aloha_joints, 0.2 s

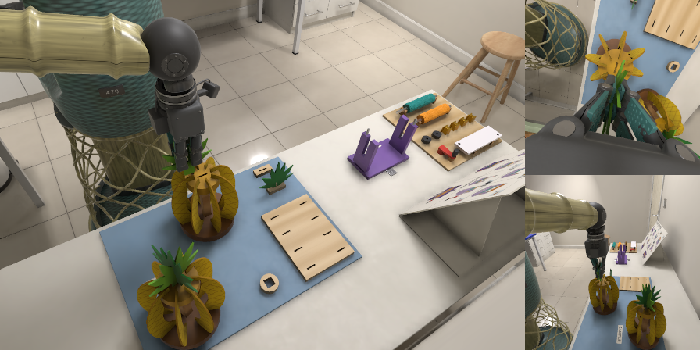R joints 123 19 78 112 119 79 -13, 558 115 236, 0 0 -100, 98 18 0, 3. Torso joints 531. Camera 1047 52 760, -59 27 -76, 36 93 5
[2.141, 0.327, 1.358, 1.951, 2.071, 1.375, -0.232, 0.02, 0.531]

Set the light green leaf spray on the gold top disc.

[2.140, 0.325, 1.356, 1.952, 2.068, 1.374, -0.230, 0.00, 0.531]
